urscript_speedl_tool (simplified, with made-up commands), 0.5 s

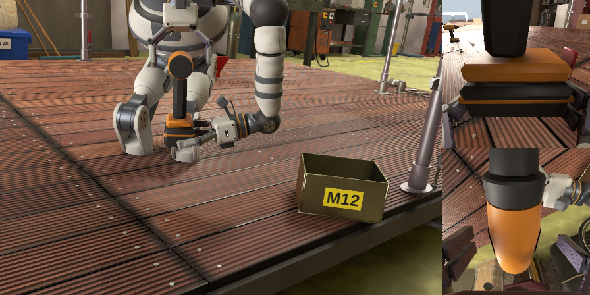R -85 144 1051, 11 91 -39, 99 -7 10, 120. L -80 330 1052, -96 25 -9, -9 3 100, 111. Camera 502, 3 31 95, 100 -9 0

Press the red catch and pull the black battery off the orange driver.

right: speedl(in_tool([-0.009, -0.088, -0.078, -0.14, 0.12, 0.36]), a=5)
right: rq_move(1)
left: speedl(in_tool([0.000, 0.000, 0.000, 0.00, 0.00, 0.00]), a=5)
left: rq_move(39)
